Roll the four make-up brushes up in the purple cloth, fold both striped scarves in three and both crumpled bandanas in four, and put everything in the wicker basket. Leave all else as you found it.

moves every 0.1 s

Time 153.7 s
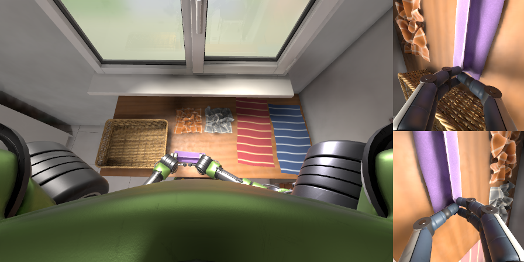C568 R509746302500580560506440580000t500491644i512504646m488504647e575653240 L464746304500580560494560420000t500507645i512497646m488498646e424649222 E500569

R501501499501500500500 L500501498501500500500
R501502497502500500500 L500502497502501500500
R501503495504500500500 L500504495503501500500
R500505494505500500500 L500505494505500500500
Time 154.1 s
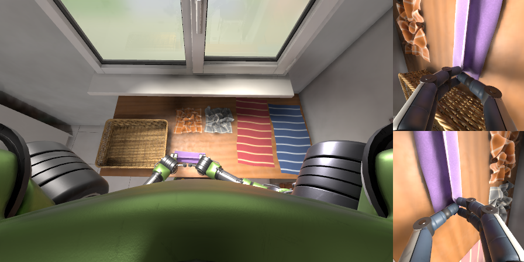C568 R509746302500579561506439579000t500491644i512504646m488504647e576653240 L464746304500579561494561421000t500507645i512497646m488498646e423648222 E500569

R500506493506500500500 L500506492506500500500
R500507493507500500500 L500506491507500500500
R500507492507499500500 L499507491507500500500
R500506493507499500500 L500506492507500500500
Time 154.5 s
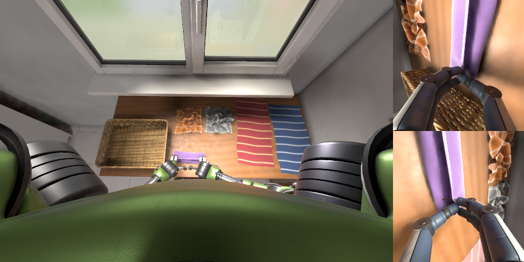C568 R509749300500574568506432573000t500492644i512504646m488504647e578653243 L465748301500574567494567426000t500507645i512497646m488498646e417647224 E500569

R501505494506500500500 L500505494506500500500
R501504496504500500500 L500504496504501500500
R501502497
R501501498501500500500 L500501498501500500500
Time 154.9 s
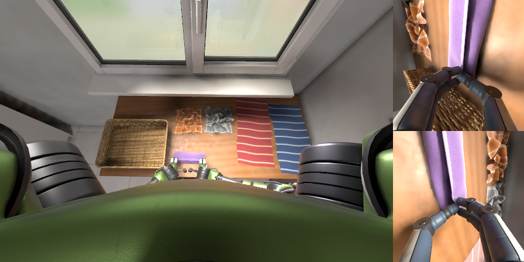C568 R509750298500570572506428570000t500492644i512504646m488504647e578653244 L465750300501570571494571430000t500507645i512497646m488498646e414647226 E500569

hold
L500500499
hold
R500500500
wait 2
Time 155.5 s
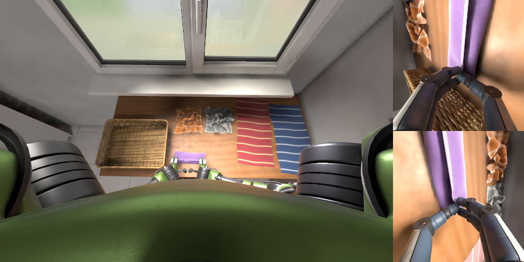C568 R509750298500569572506428569000t500492644i512504646m488504647e578653245 L465750299500570572494571430000t500507645i512497646m488498646e414647226 E500569

R501501499 L500501499
R501502499499500500500 L500502499499500500500
R501503498498500500500 L500503498498500500500
R500503498497500500500 L500503498498500500500
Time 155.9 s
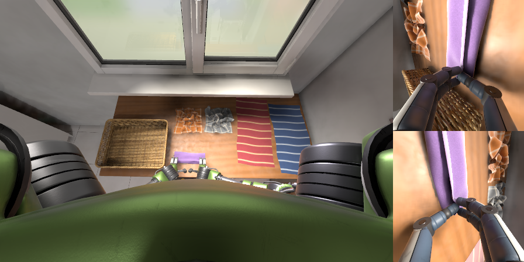C568 R509751298500570571506429570000t500492644i512504646m488504647e578653244 L465751299500571571494571430000t500507645i512497646m488498646e414647226 E500569

R500502497 L500502498498500500500
R500502498 L500502498498500500500
R501501499499500500500
hold
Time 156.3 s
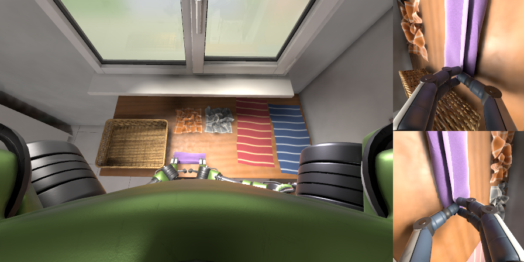C568 R509752297500572570506430572000t500492644i512504646m488504647e578653244 L465751298501572569494569428000t500507645i512497646m488498646e415647226 E500569

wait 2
R500500499t500517492i500485493m500484492 Lt500481490i500515492m500514493
Rt500510495i500493496m500492495 Lt500490495i500507496m500506496
Rt500498500i500506499m500506499 L500500499t500503499i500494499m500493499
Rt500491502i500512500m500513500 Lt500511501i500487500m500486500
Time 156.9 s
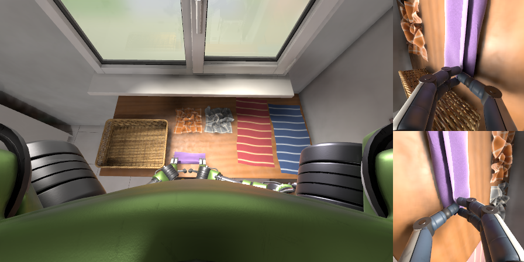C568 R509752297500572569506431572000t500492643i512506646m488505646e578653244 L465752298501572569494569428000t500507644i512495646m488496646e415647226 E500569

Rt500489502i500513500m500513500 Lt500512502i500486501m500485501
Ri500509501 Lm500490501
Rt500497501i500504501 Li500496501m500496501
Rt500499500m500501500 Lt500501500
